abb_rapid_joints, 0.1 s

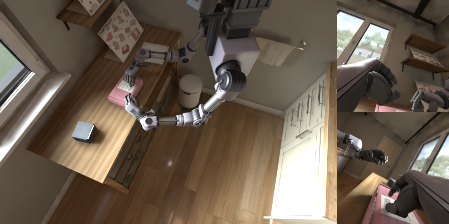R joints 19 8 87 71 -65 -56, 590 -125 95, 25 55 -80, 53 61 59, 7, tips 15 30 125, 22 61 125, 5 43 74, -11 40 66, -27 37 59. L joints 17 2 81 105 -55 -47, 580 30 177, 15 -97 -21, -70 4 -71, 15, tips 15 -32 124, 22 -62 126, 5 -62 125, -11 -40 66, -27 -37 59. Torso joints 659. Base. Camera 399 761 1286, -4 -47 -88, -99 12 -2
T_ROB_R: MoveAbsJ [18.8,7.8,86.5,71.0,-65.4,-55.8], vmax, fine, tool0;
T_ROB_R: g_MoveTo 7.2;
T_ROB_R: Set_thumb [15.1,29.9,125.0];
T_ROB_R: Set_index [21.7,60.8,125.1];
T_ROB_R: Set_middle [5.0,43.5,73.9];
T_ROB_R: Set_ring [-11.3,40.1,66.0];
T_ROB_R: Set_little [-27.0,37.4,59.5];
T_ROB_L: MoveAbsJ [16.8,2.4,81.2,105.5,-55.2,-46.9], vmax, fine, tool0;
T_ROB_L: g_MoveTo 14.9;
T_ROB_L: Set_thumb [15.2,-31.9,124.4];
T_ROB_L: Set_index [21.8,-61.9,125.6];
T_ROB_L: Set_middle [5.0,-61.7,125.5];
T_ROB_L: Set_ring [-11.3,-39.8,65.6];
T_ROB_L: Set_little [-27.0,-37.2,59.5];
Set_torso [658.8];
Set_base [0.0,0.0,0.0];

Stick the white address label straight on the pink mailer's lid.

T_ROB_R: MoveAbsJ [17.7,7.5,89.7,69.9,-66.1,-53.4], vmax, fine, tool0;
T_ROB_R: g_MoveTo 13.5;
T_ROB_R: Set_thumb [16.2,23.9,126.3];
T_ROB_R: Set_index [21.3,61.0,125.1];
T_ROB_R: Set_middle [5.0,43.5,74.0];
T_ROB_R: Set_ring [-11.3,40.1,66.1];
T_ROB_R: Set_little [-27.0,37.3,59.5];
T_ROB_L: MoveAbsJ [16.8,2.3,81.2,105.4,-55.1,-46.9], vmax, fine, tool0;
T_ROB_L: Set_thumb [15.7,-31.9,124.5];
T_ROB_L: Set_index [22.2,-62.0,125.6];
T_ROB_L: Set_middle [5.0,-61.9,125.5];
T_ROB_L: Set_ring [-11.8,-39.7,65.7];
T_ROB_L: Set_little [-27.5,-37.1,59.6];
Set_base [0.1,-0.1,0.0];
